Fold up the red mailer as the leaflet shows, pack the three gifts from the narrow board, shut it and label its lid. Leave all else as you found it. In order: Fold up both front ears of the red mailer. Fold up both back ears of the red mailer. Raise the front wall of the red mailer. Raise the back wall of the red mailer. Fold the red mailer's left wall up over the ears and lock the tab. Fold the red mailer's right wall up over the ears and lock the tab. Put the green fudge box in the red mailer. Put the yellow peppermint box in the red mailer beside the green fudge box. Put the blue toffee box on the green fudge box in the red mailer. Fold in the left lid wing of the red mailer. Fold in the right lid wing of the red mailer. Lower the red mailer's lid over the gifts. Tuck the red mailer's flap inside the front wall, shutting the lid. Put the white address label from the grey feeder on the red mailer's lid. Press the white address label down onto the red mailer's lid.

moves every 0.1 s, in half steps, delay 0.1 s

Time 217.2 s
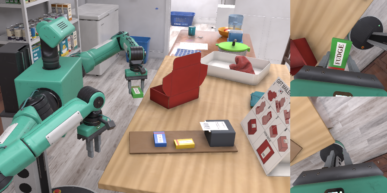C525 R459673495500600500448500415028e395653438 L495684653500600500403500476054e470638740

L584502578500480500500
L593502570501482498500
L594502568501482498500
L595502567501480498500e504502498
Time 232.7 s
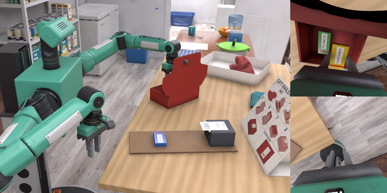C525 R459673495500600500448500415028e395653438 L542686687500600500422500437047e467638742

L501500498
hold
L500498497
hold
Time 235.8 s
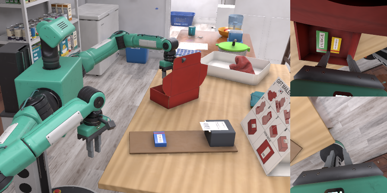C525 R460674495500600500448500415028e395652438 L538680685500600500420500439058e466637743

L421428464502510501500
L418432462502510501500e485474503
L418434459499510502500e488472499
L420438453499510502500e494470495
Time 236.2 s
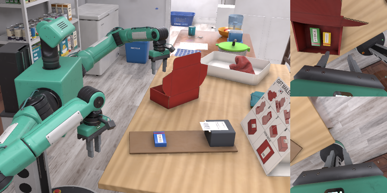C525 R460673495500600500448500415028e395652438 L522664678501600500417501445061e462632744

L431452436499512502500e513468480
L447468418499514502500e530466468
L472494402500516503503e550466452
L493514395500516500500e562470440
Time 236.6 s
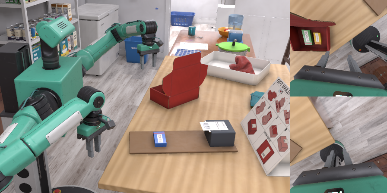C525 R459673495500600500448500415028e395652438 L508654665501600500412501452061e463626741

L508530395500516500500e567478433
L515534395499514502500e570488430
L519538398499514502500e569492424
L519538398498514499503e564494421
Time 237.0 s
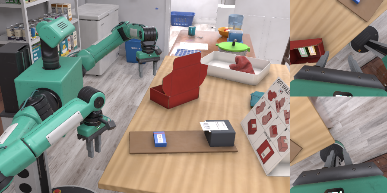C525 R460674495500600500448500415028e395652438 L509658643500600501407500462064e476620728

L519536398498514499500e561496418
L519536398498514499500e559502414
L519538398498514499500e555506413
L519538401498514499500e550510410
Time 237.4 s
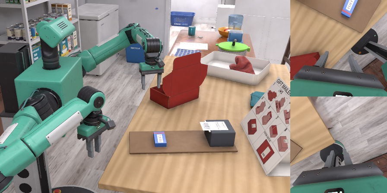C525 R460673495500600500448500415028e395652438 L513666621500600501404500472067e489619710

L519536401498516499500e545510406
L519536398497516500504e541514405
L520538399498514499500e536516401
L519540401498514499500
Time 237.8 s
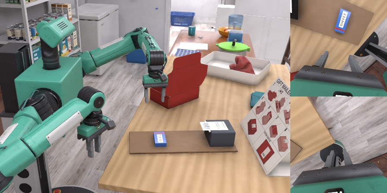C525 R460674495500600500448500415028e395652438 L517674599500600500402500483071e499621690

L518544402498514499500
L518554412498512499500
L514574437498510499500e518540435
L509586466e514542463
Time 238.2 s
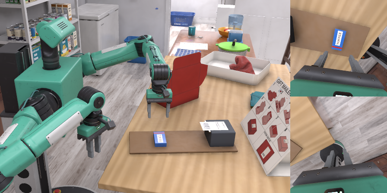C525 R460674495500600500448500415028e395652438 L521684579499600500400499492071e504627670

L503560490
L500522500
hold
hold
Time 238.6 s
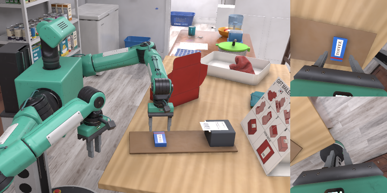C525 R460674495500600500448500415028e395652438 L522696574500600500400500495071e506632665

hold
hold
L499496504
hold
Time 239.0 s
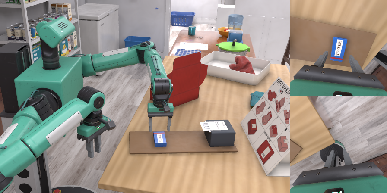C525 R460674495500600500448500415028e395652438 L522696574500600500400500495071e506632665

hold
L498498503
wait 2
L500522500
L501544498
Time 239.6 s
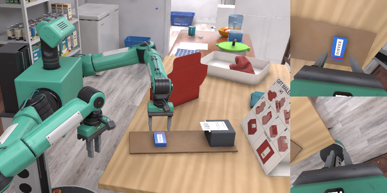C525 R460674495500600500448500415028e395652438 L522696574500600500400500495071e506632666

L501548498
L500536500
L499530502
L498528503
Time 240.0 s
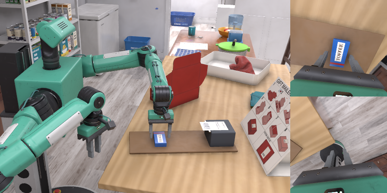C525 R460674495500600500448500415028e395652438 L523705574500600500400500495071e507637665

L498516503
L499506502
hold
L499498502500500500460
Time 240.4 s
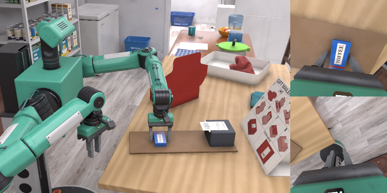C525 R460674495500600500448500415028e395652438 L523709574500600500400500495071e508640665

L498498503500500500460
L498498503500500500460
L498498503500500500490
L499498502500500500490
L499498502500500500490
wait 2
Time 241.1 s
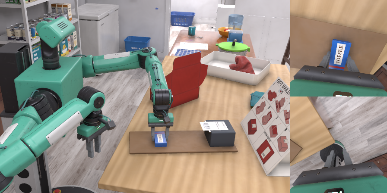C525 R460674495500600500448500415028e395652438 L523709574500600500400500495051e508640665

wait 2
L498454503e494470501
L496410505
L489388511
L479396524500498500500
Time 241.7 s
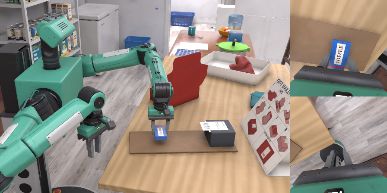C525 R460674495500600500448500415028e395652438 L522697574500600500400500495051e507634665

L466412547500496500500e483452545
L451432566500494500500e479454562
L440450577500492500500
L435462584502492501500
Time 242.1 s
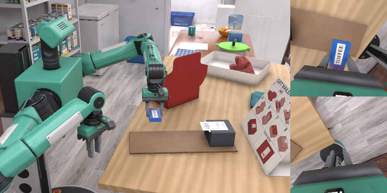C525 R460674495500600500448500415028e395653438 L515680584501600500400501491051e503624675

L437470588500492503500
L442472591500490503500
L452476597502488501500e462488592
L466480603502488501500e456494595
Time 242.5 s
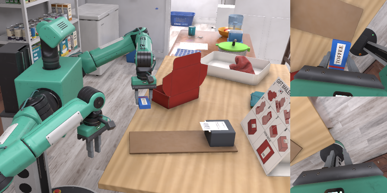C525 R460674495500600500448500415028e395652438 L502674603500600500401500485051e498620693

L485486607502486501500e453506600
L501492610500486500500e449516598
L514498609500486500500e448524593
L522500608500484500500e445528587
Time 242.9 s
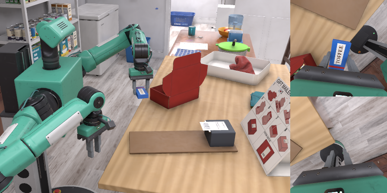C525 R460673495500600500448500415028e395653438 L500672625501600499403500475051e487621714

L528502608502484501500e443530583
L528500608502484501500e442530574
L526500606500486500500e440534570
L526500606501486498500e441534563
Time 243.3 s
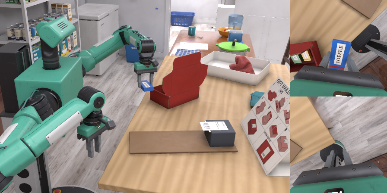C525 R460674495500600500448500415028e395653438 L506672647500600499407500464051e475627732

L528502608501484498500e443532554
L529502606502484501500e446528547
L537504602500484500500e455526536
L546506597501486498500e464522527
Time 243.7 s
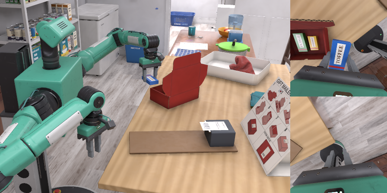C525 R460673495500600500448500415028e395652438 L513673669499600499411499454051e463634744

L559512587501486498500e482516514
L571518575501488498500e498510503
L585524561501488498500
L593526547501490498500
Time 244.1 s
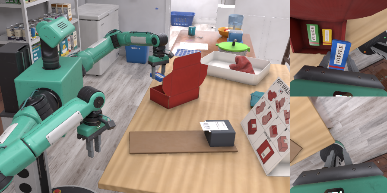C525 R460673495500600500448500415028e395653438 L526676687500600499416499446051e458638748

L597530538501492498500
L599530536501492498500
L599528536501490498500e552496462
L592526531501492498500
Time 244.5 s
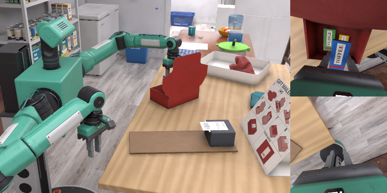C525 R460673495500600500448500415028e395653438 L546683695499600499420499440051e466639743

L559516518
L522506504502498497500
hold
hold
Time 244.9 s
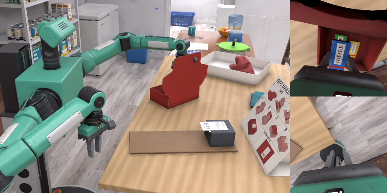C525 R460673495500600500448500415028e395653438 L556686699500600500422500438051e472639738

hold
hold
L500498497
hold
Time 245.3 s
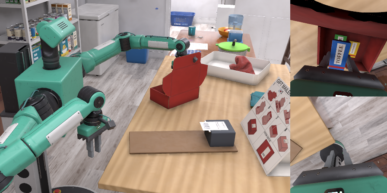C525 R460673495500600500448500415028e395653438 L557686699500600500422500438051e472639738

hold
L498498499
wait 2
L497528500497500500500
L498558499
